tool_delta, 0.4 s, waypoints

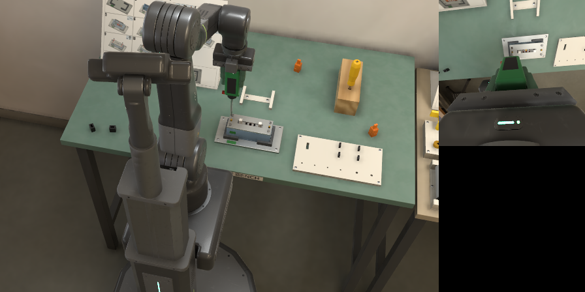R 60 1192 1121, 0 100 -1, 98 0 -20, 42. Base. Camera 1432, 1 80 60, 100 -2 0

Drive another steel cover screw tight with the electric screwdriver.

R515500495500501503490 B500500500
